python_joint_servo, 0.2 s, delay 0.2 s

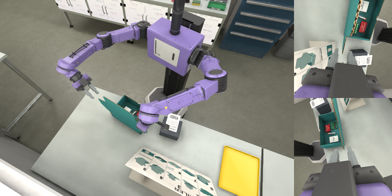R joints 94 28 100 48 -21 -110 -36, 644 -146 223, -6 64 -77, 100 10 0, 30. L joints 124 32 57 67 -19 -103 -26, 608 216 232, 1 -15 -99, -100 -10 0, 30. Torso joints 697. Base. Camera 792 407 958, -38 -34 -86, -64 77 -2
right.servo_j([1.645, 0.493, 1.752, 0.830, -0.370, -1.927, -0.634])
right.gripper.move(0.030)
left.servo_j([2.157, 0.551, 1.002, 1.161, -0.337, -1.797, -0.452])
left.gripper.move(0.030)
torso.move(0.697)
base.move(0.000, 0.000, 0.000)

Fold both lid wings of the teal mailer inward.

right.servo_j([1.604, 0.485, 1.732, 0.880, -0.412, -1.832, -0.658])
left.servo_j([2.111, 0.551, 0.983, 1.191, -0.376, -1.719, -0.477])
